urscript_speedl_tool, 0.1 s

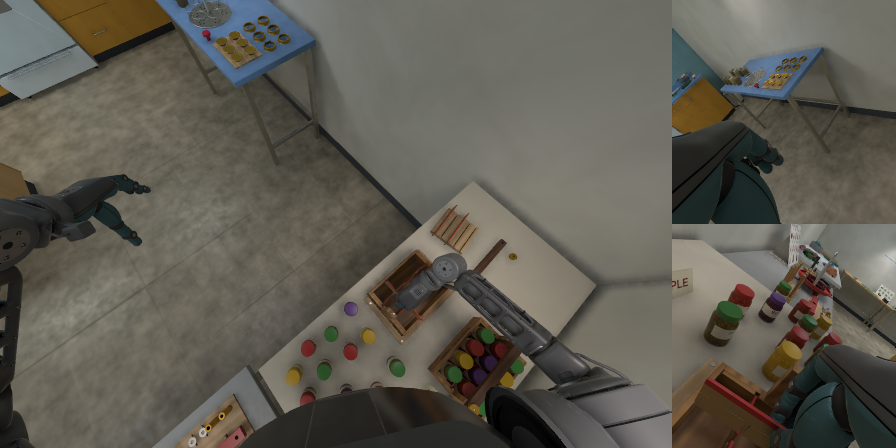R 237 816 13, -5 100 -4, -76 -6 -64, 0, tips 15 40 124, 23 53 125, 6 53 125, -10 43 56. L -410 432 178, 0 100 0, 18 0 -98, 96, tips 15 12 123, 21 -106 124, 4 -106 125, -13 -107 122. Base. Camera 1722, 0 94 34, 100 0 0

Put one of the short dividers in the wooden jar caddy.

speedl(in_tool([0.002, -0.003, 0.037, 0.00, 0.00, 0.00]), a=5) # right
rq_move(255) # right
set_thumb([0.000, 0.000, 0.000]) # right
set_index([0.000, 0.000, 0.000]) # right
set_middle([0.000, 0.000, 0.000]) # right
set_ring([0.000, 0.000, 0.000]) # right
speedl(in_tool([0.000, 0.000, 0.000, 0.00, 0.00, 0.00]), a=5) # left
rq_move(0) # left
set_thumb([0.000, 0.000, 0.000]) # left
set_index([0.000, 0.000, 0.000]) # left
set_middle([0.000, 0.000, 0.000]) # left
set_ring([0.000, 0.000, 0.000]) # left
set_base([0.000, 0.000, 0.00])
